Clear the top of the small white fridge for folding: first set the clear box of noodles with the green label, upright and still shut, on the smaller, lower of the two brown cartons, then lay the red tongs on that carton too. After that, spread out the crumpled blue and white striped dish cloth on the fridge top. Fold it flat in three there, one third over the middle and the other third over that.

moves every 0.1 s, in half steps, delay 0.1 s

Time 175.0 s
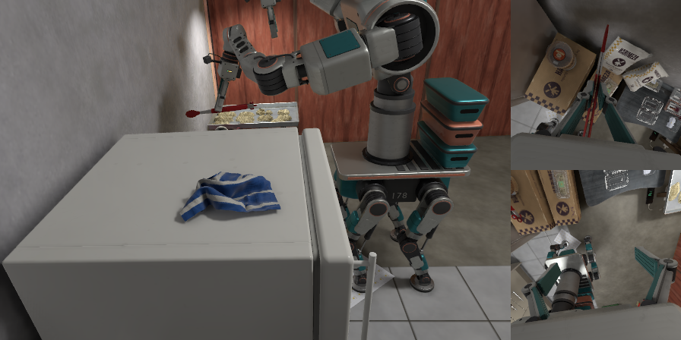C530 R515564658515599499506500600144e556520722 L455618589466594493481501598011e506573516

L525616577501504506500
L529620563502506504500
L532626551502508502500
L535632533502512500500
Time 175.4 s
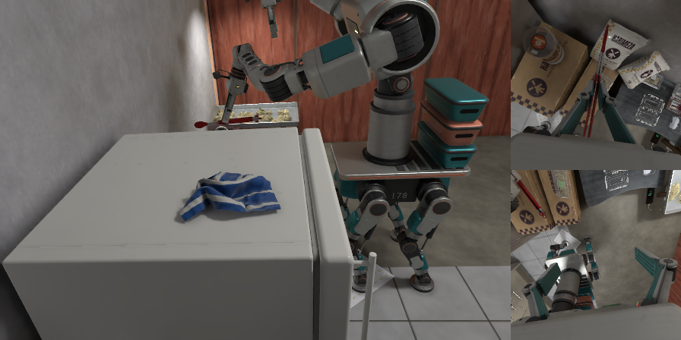C530 R515564658515599499506500600144e556520722 L459637602463593493483501599011e512583528

L536636519502514500500
L538636499500516498500
L539636485500516498500
L541632470500514498500
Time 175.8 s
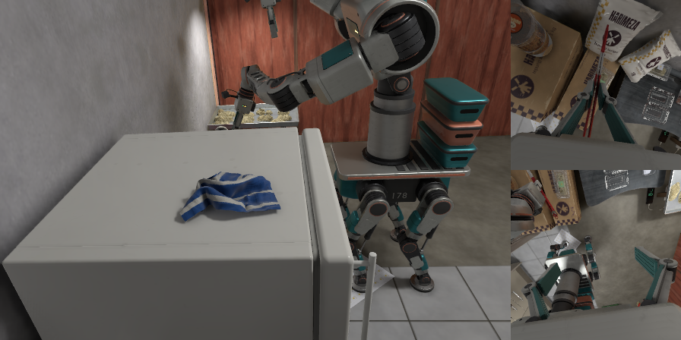C530 R515564658515599499506500600144e556520722 L465659607463593496490500599011e517593530

L544630460502514498500
L542626454502514498500
L543624450500516496500
L543624450500518496500
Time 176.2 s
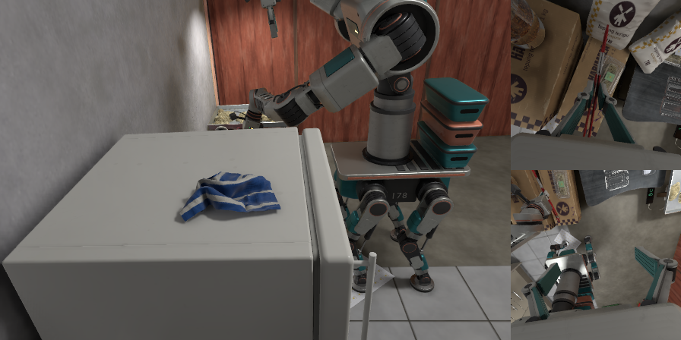C530 R515564658515599499506500600144e557520722 L472680602464593499498500600011e522603523

L541622449500518496500
L536616457500514498500
L527608466500510498500
L520604480
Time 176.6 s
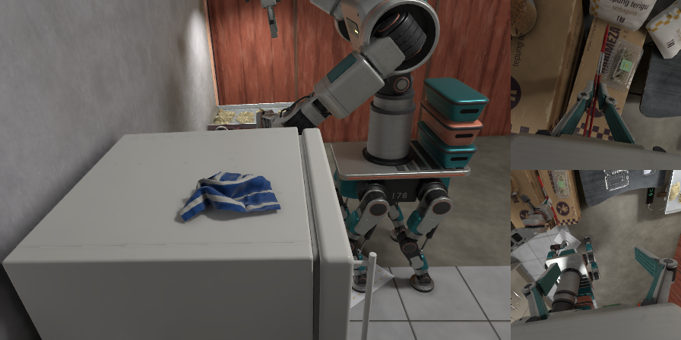C530 R515564658515599499506500600144e557520722 L478701593466594503508500600011e527611517

L511600487
L507590495
L502576498
L502560500
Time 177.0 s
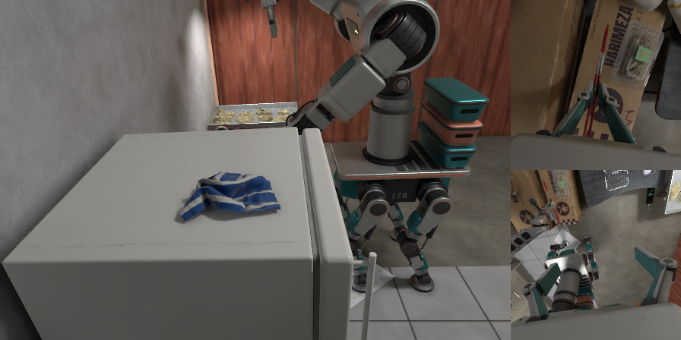C530 R515564658515599499506500600144e556520722 L481718591466594503510500600011e532616520

L500546498
L500538500
L500532500
L500522500
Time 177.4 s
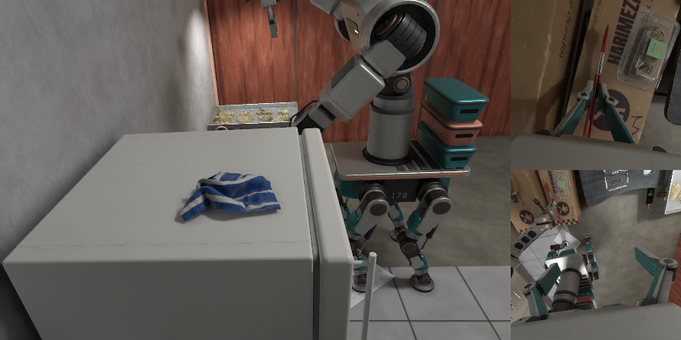C530 R515564658515599499506500600144e556520722 L481726590466594503510500600011e536618527

hold
hold
hold
hold
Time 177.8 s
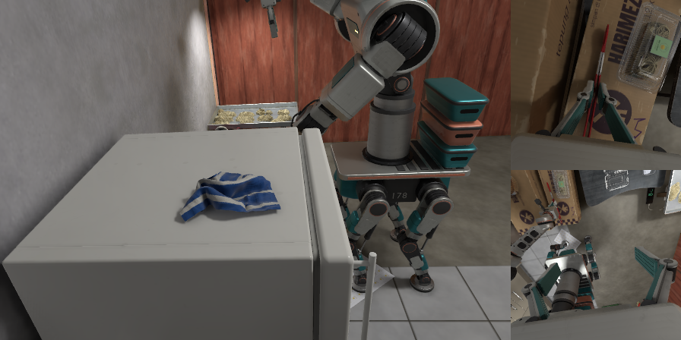C530 R515564658515599499506500600144e556520722 L481730591466594504510500600011e538618530

L500502498500500500514
hold
hold
hold
L500500498500500500519
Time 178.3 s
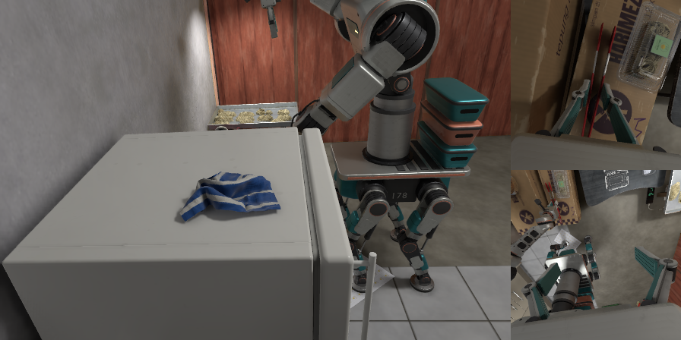C530 R515564658515599499506500600144e556520722 L481730591466594504510500600026e538618530

hold
L500500500
hold
L500500502500500500523
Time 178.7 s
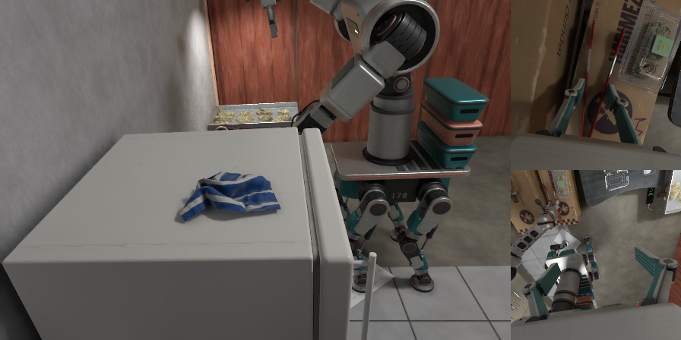C530 R515564658515599499506500600144e556520722 L481730590466594504510500600045e538618529

hold
hold
hold
L500494500
L500482500
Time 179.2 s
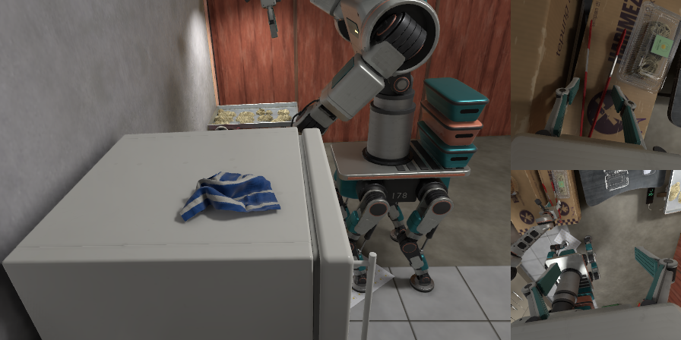C530 R515564658515599499506500600144e556520722 L481730591466594504510500600068e538618530

L498478500e485490483
Le487490489
L500492500
hold
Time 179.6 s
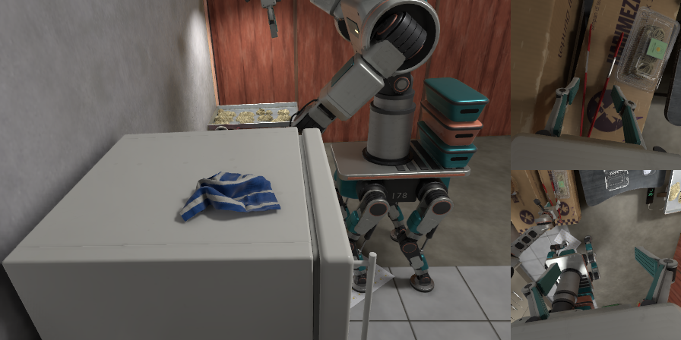C530 R515564658515599499506500600144e557520722 L481727591466594504510500600068e536617527

hold
hold
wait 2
R502492500 L494490501e502492504
R504472500500500502500e512472497 L488470501500500502500e507472509
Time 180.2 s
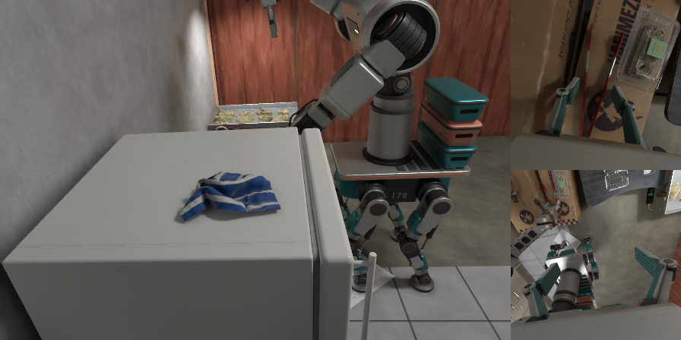C530 R515564658515599499506500600144e557520722 L481727590466594504510500600068e536617527

R504452500500500504500e523448492 L484446501500500504500e515448517
R504442498e525432488 L490438501e526432526
R502450498500500500500e521432486 L504448500500500500500e537432537
R496470500e511450487 L516474499500500496500e537450537
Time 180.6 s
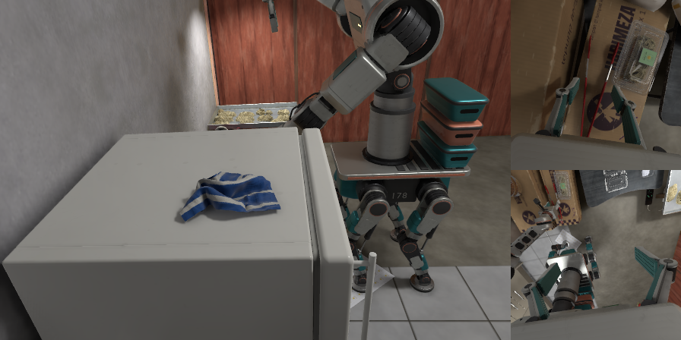C530 R516557658514599499506500600144e560513721 L478719591464593504510500600068e537610529

R494492501500500496500e503474492 L518498498e528476527
R496502502 L514506499498500496500e513494513
Le504502504
hold
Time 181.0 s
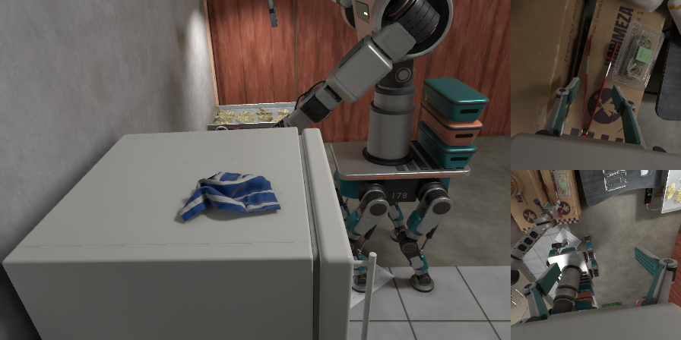C530 R516554658515599499506500600144e561507720 L481717590466594504510500600068e542604534

hold
hold
L496474498
L495446493
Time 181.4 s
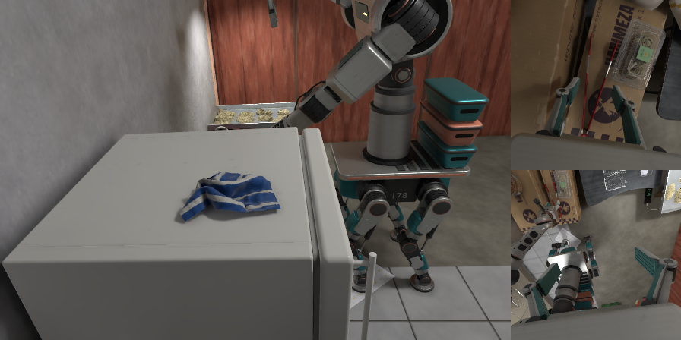C530 R516554658515599499506500600144e561507720 L481717590466594503510500599068e542604534

L487406489
L483384486
L475368492500498500500e443456423
L468364497500496500500e447450445
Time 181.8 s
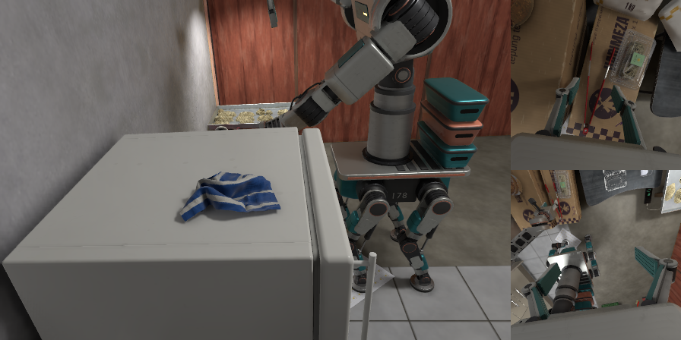C530 R516554658515599499506500600144e561507720 L479705589466594503510500600068e535602522

L462364503500492498500e451446467
L459364506500488498500e457446484
L455366508500486498500e460444494
L455366508500486498500
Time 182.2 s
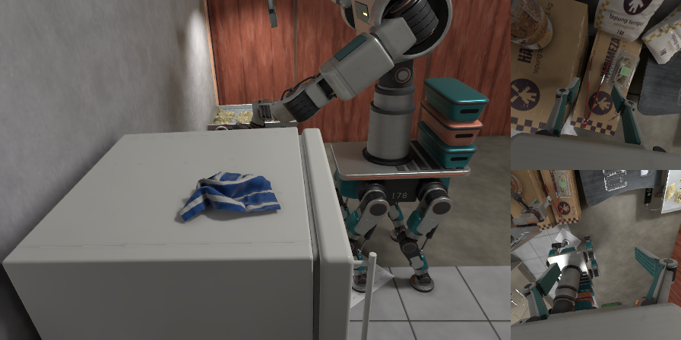C530 R515554658515599499506500600144e561507720 L474682589466594502506500600068e527594514

R500500500 L456366496500488498500
L459366482500488498500
L467370465500486498500
L472372451500484498509
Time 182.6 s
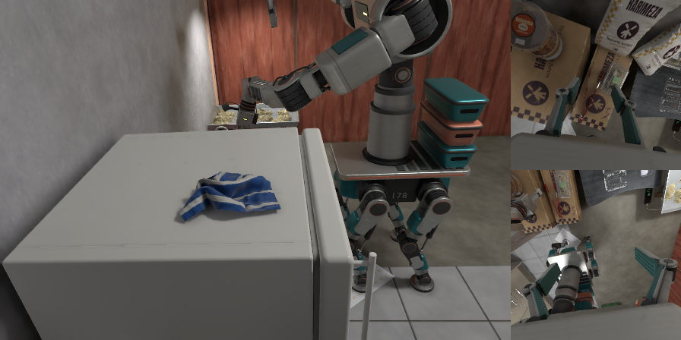C530 R515554658515599499506500600144e561507720 L467663589466594501500499600068e521585512

L479378438498482498500
L482382426498482498515
L487388417498480498500
L492392409500480498504
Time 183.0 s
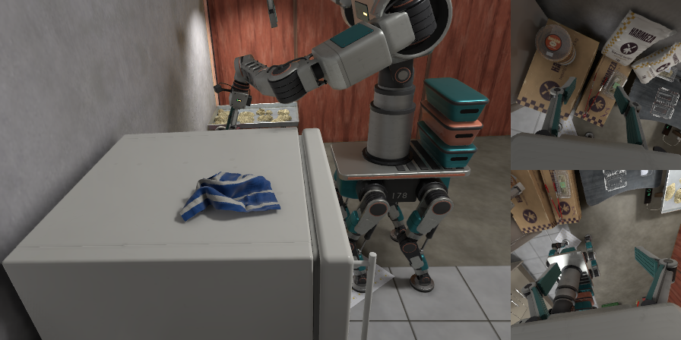C530 R515554658515599499506500600144e561507720 L462639580467594498489499599083e516575503

L497398403500482496500
L499402398498484496504
L502408392498486496500
L502412388498486498504
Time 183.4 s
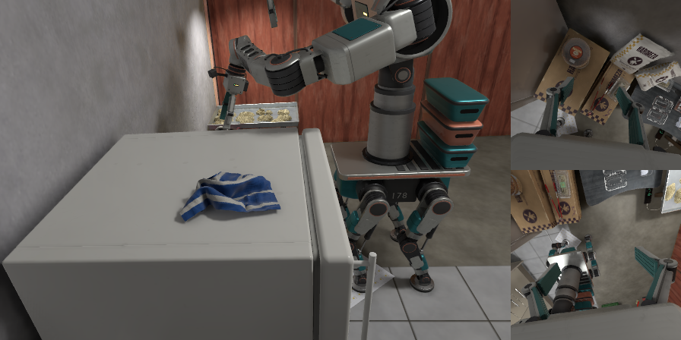C530 R515554658515599499506500600144e561507720 L462622564469595495479499598091e514566490

L504420384500486498500
L507424380500486496500
L509430376500486496500
L511434374498486496509
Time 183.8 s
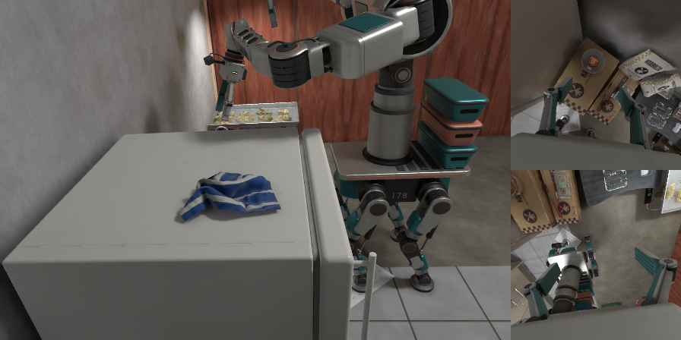C530 R515554658515599499506500600144e561507720 L462608545470595492472499596096e516557474

L511440373498486498500
L514446371498486496504
L514450367500486496500
L516454367500486496504
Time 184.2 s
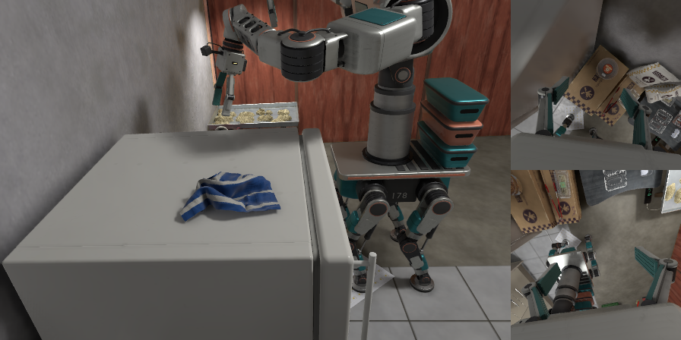C530 R515554658515599499506500600144e561507720 L464597525471595490465499594109e523549458

L518458365500486498500
L518460365500488498500
L518464363500490498500
L520466363500490498506
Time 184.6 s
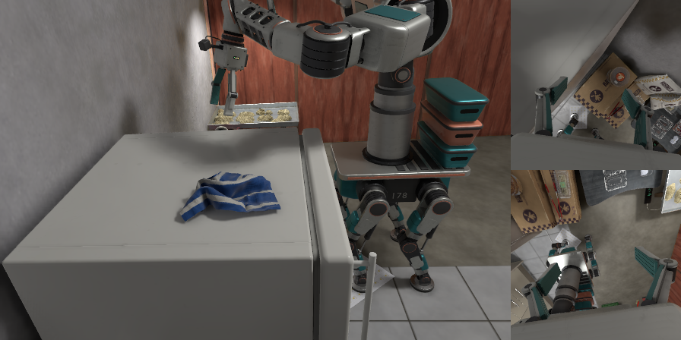C530 R515554658515599499506500600144e561507720 L467589502473596489458499591113e534545443

L520468363500490498500
L520468365498490498500
L518468363498490498500
L518466363500490498507
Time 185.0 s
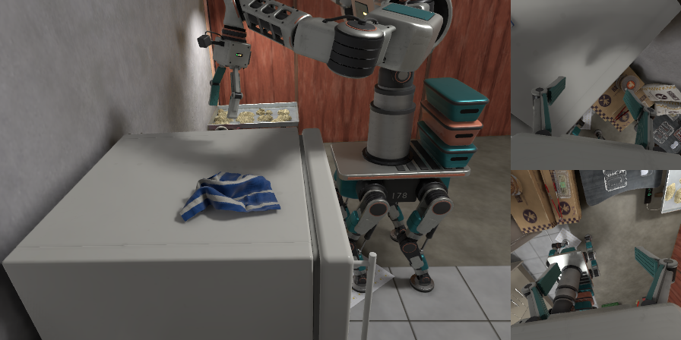C530 R515554658515599499506500600144e561507720 L470584480474596488453499588119e547542432

L520466363500490498500
L520466363500490498500
L520468365500492498500
L518468363500492500506
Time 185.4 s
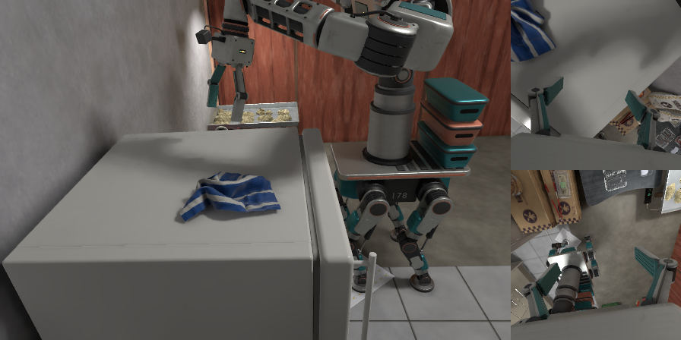C530 R515554658515599499506500600144e561507720 L474578457476596487448499585126e558541425

L520468363500490500500
L520468363498490500500
L520466363498490498500
L520466365498490498507
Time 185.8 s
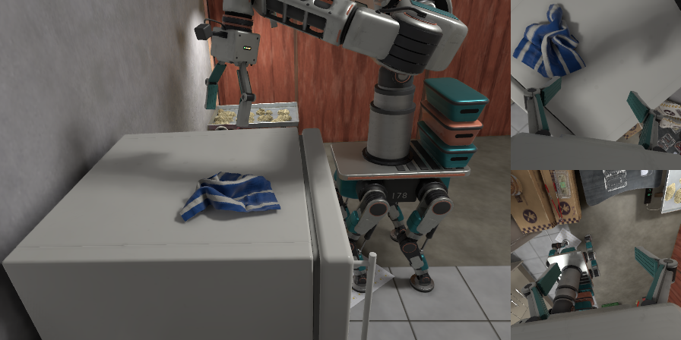C530 R515554658515599499506500600144e561507720 L477573434477596486444499583132e567539420

L520466365500490498500
L520468369500492500500
L516472385498492500500
L514480407498494500500
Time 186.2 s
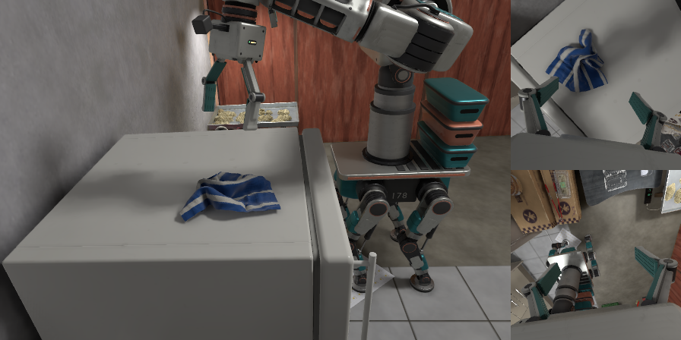C530 R515554658515599499506500600144e561507720 L480567412479597486440499580139e571538419

L509488443
L504494472
hold
hold
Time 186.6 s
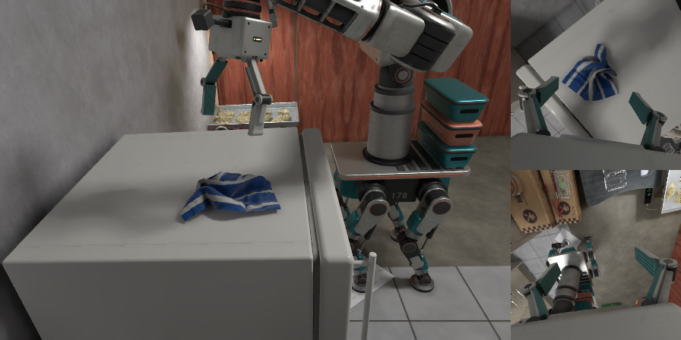C530 R515554658515599499506500600144e561507720 L482565400480597485438499578139e571538419

hold
hold
L495518514502502496484
L488538527505504492460
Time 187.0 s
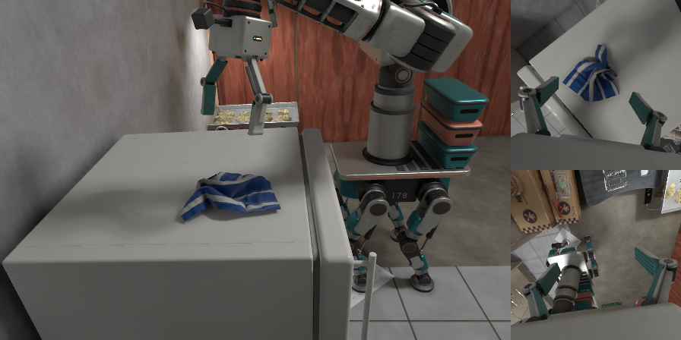C530 R515554658515599499506500600144e561507720 L482564400480597484438500578139e571538419

L480562542509508487460
L477578550512508483460
L477584558514510481474e465510515
L477586560514510481462e458514518
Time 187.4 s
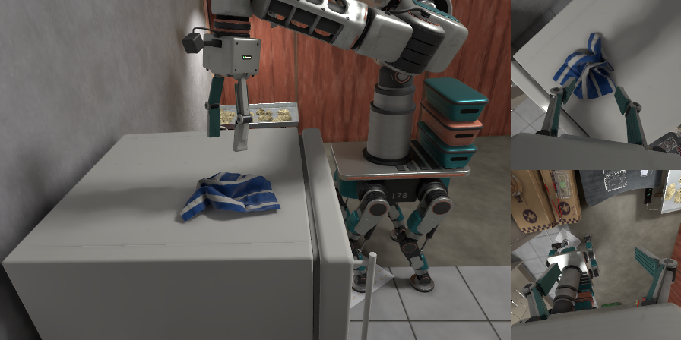C530 R515554658515599499506500600144e561507720 L479575406487599490441500580072e567539421

L475584560512512483500
L477580556512510483479
L482566543509508487500
L487548529507506491500
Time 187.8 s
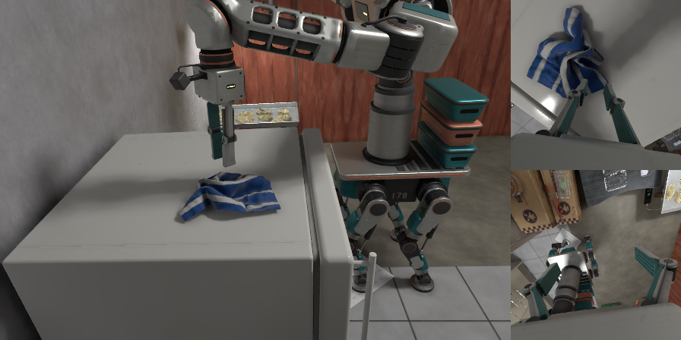C530 R515554658515599499506500600144e561507720 L475587415495600497445500584036e560542424

L494534518
L497530512502502498500
L497530506
L498530502
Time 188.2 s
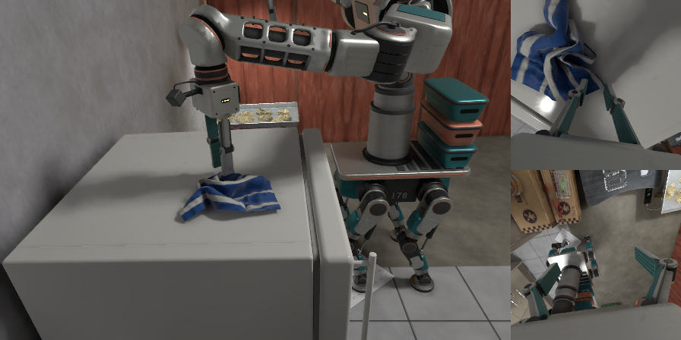C530 R516554658515599499506500600144e561507720 L474595419500600500447500585036e557544426

L500522500
hold
hold
hold
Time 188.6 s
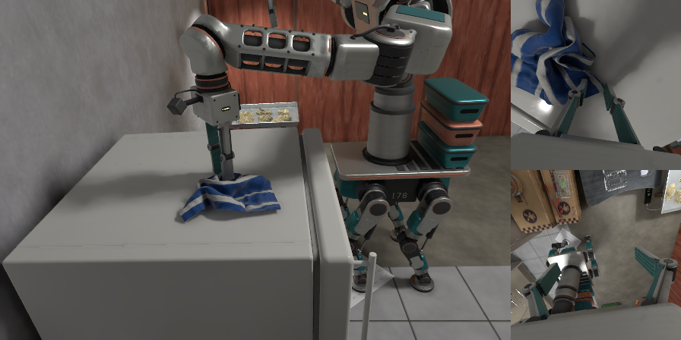C530 R515554658515599499506500600144e561507720 L474598419500600500448500585036e557546426

hold
hold
hold
L500500498
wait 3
L500502500
L500506500
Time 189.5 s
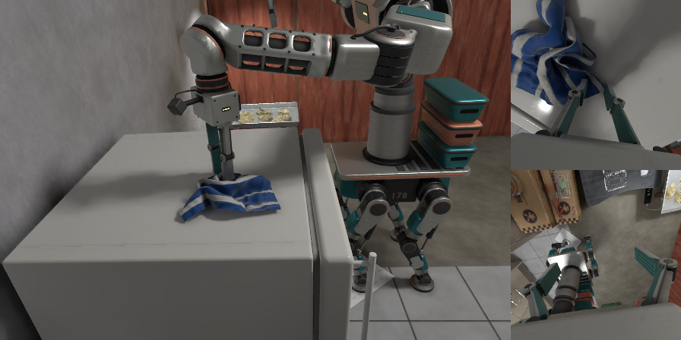C530 R515554658515599499506500600144e561507720 L474598419500600500448500585036e557546425

hold
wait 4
L500504500500500500490
L500504500500500500490
L500506500500500500490
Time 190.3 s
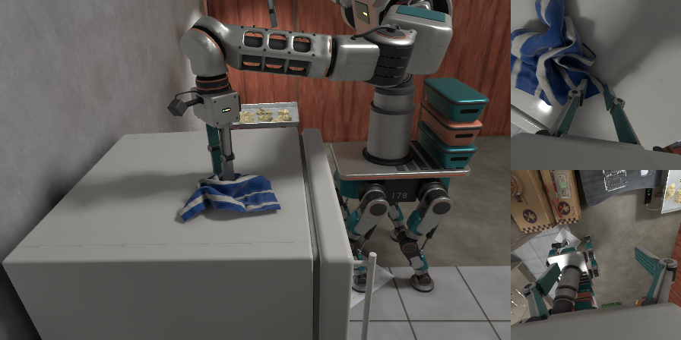C530 R515554658515599499506500600144e561507720 L474599419500600500448500585036e557546425

hold
L500506500500500500490
L500508500500500500490
L500508500500500500490
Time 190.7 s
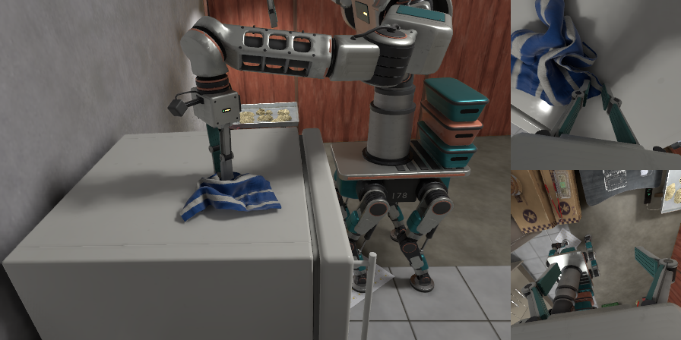C530 R516554658515599499506500600144e561507720 L474599419499600500448500585026e557546425

hold
L500508500502500500492
L500508500502500500492
L500508500500500500492
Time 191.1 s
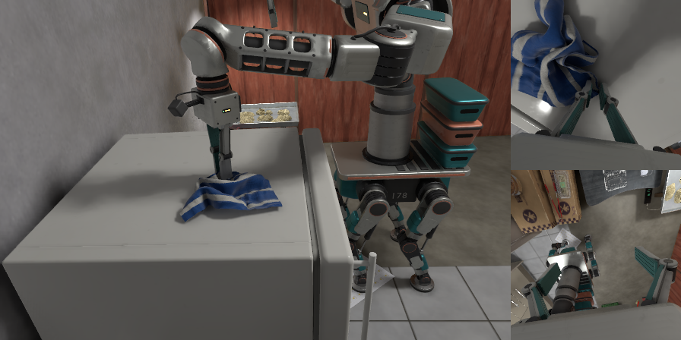C530 R516554658515599499506500600144e561507720 L474599419499600500448500585016e557546425

hold
hold
hold
hold
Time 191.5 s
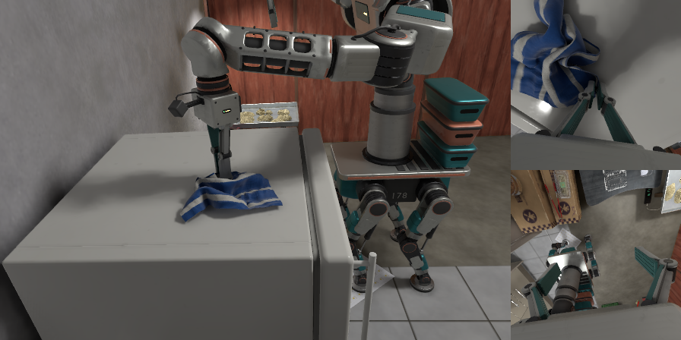C530 R516554658515599499506500600144e561507720 L474599419499600500448500585007e557546425

hold
L499488514
L499470530
L502458550
L504456567
L505470583
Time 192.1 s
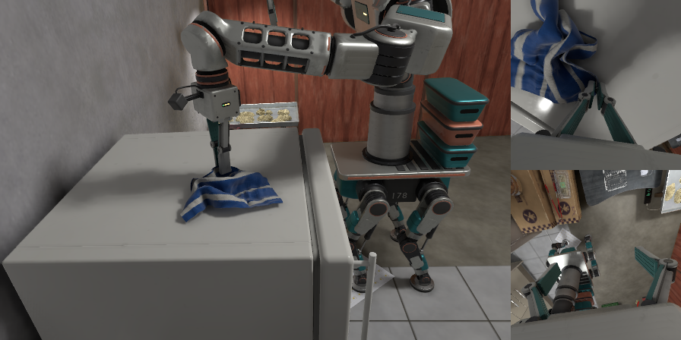C530 R515554658515599499506500600144e561507720 L474596423499600500448500585007e557545425

L502486595
L501496602502500498500
L503498607
L505500607
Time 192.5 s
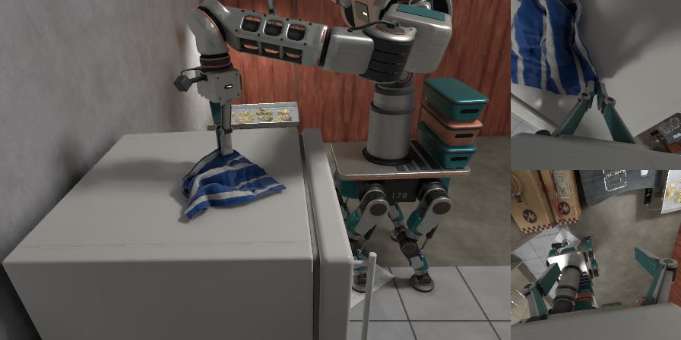C530 R515554658515599499506500600144e561507720 L474592438499600499448500585007e556544426

L505500607
L503500605
L503502603
L504506593e472494518
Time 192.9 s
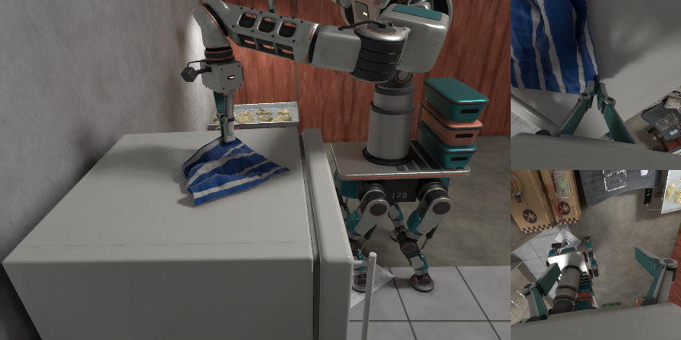C530 R515554658515599499506500600144e561507720 L475592455499600500447500585007e553544428

L503510579
L502520562
L502530550
L500538542
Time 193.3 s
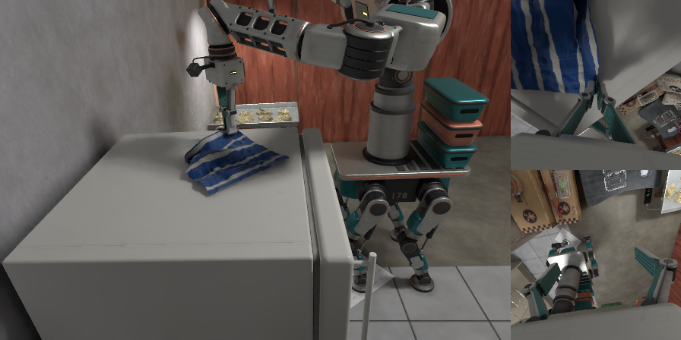C530 R515554658515599499506500600144e561507720 L475593469500600500447500585007e549544431

L501538536500500500505
L500526522
L501512512500500500516
L500502504
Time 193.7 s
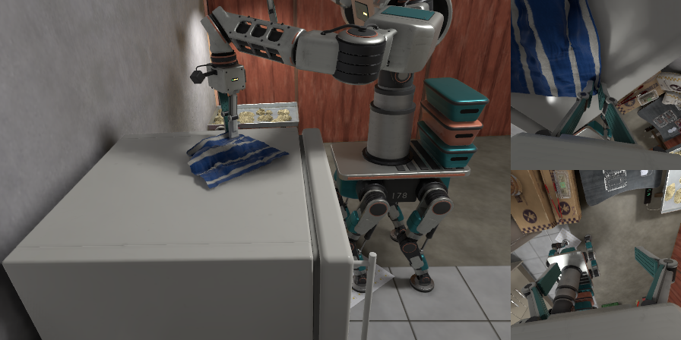C530 R515554658515599499506500600144e561507720 L475599476500600500447500585013e547546432

L500502500500500500513
L500502500
hold
hold
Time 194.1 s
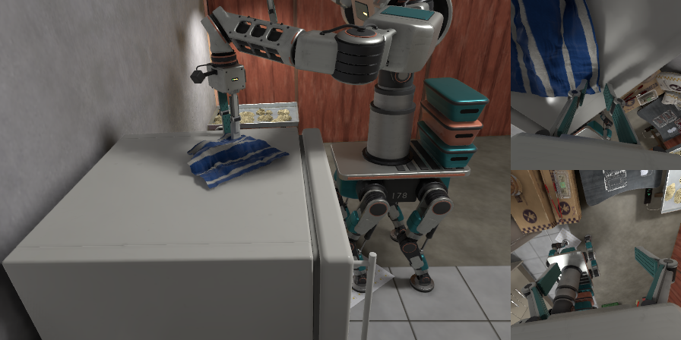C530 R515554658515599499506500600144e561507720 L475599476500600500447500585036e546546432

L500498498
L500482498
L501460494500500500516
L500436480498498504500
L502422460495496508540
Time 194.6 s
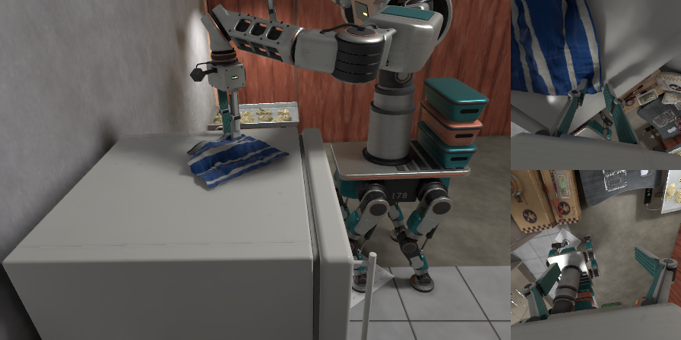C530 R515554658515599499506500600144e561507720 L475596476500600500447500585036e546545432

L500420434493492511540
L499422416491492515540
L500424406488490517540
L501424404486490517540
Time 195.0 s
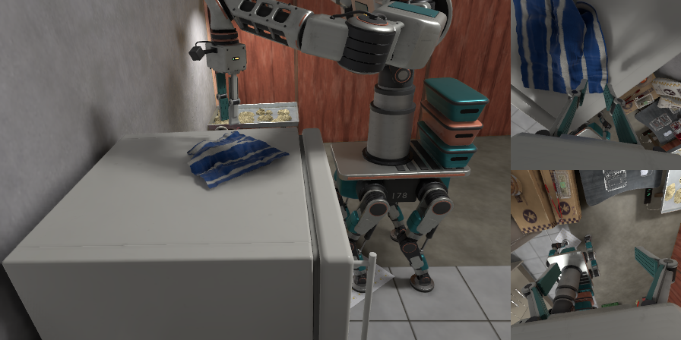C530 R515554658515599499506500600144e561507720 L475584467494600496445500583039e550540429

L501426402486490517540
L500430406486490517540
L499440418489490515540
L500452438491492511523
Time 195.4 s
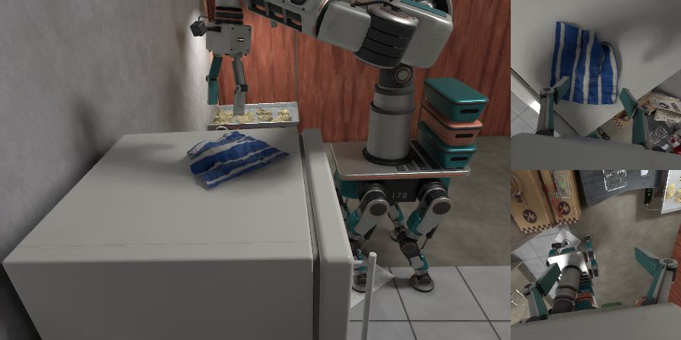C530 R515554658515599499506500600144e561507720 L475571451484598489440500580117e557537425

L499470462
L500486482
hold
hold
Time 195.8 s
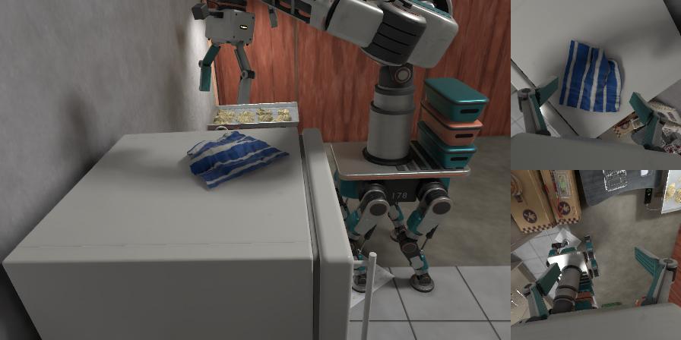C530 R515554658515599499506500600144e561507720 L475565443480597485437499578140e560535424

hold
L490524495502500496488
L479550490509500491466
L465586485514500481500
